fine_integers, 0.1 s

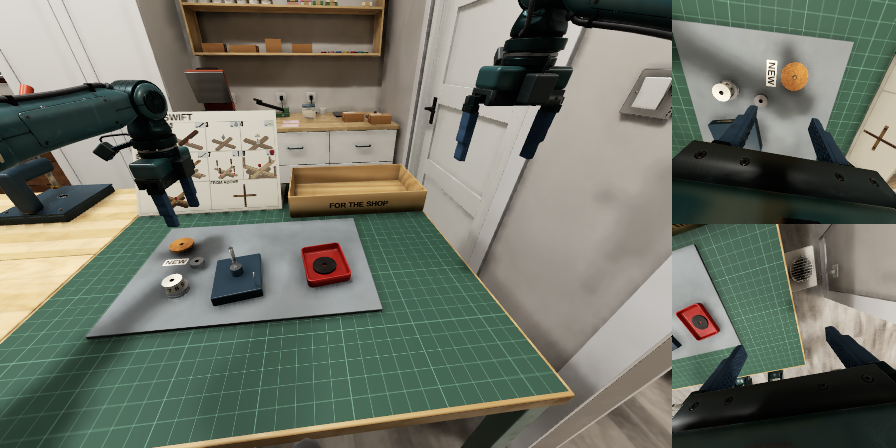R 501 -316 259, 1 0 -100, 0 -100 0, 110. L 599 268 122, 0 -1 -100, 99 -12 0, 72. Base. Camera 118 -9 381, 84 -8 -54, -10 -99 0
50134,-31635,25917,-31395,15,-145,11000,59945,26788,12240,23411,20812,-106,7214,0,0,0

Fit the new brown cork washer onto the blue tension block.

50113,-31656,25929,-31396,15,-140,11000,60881,30401,10463,23548,20776,0,7214,-11,1,0
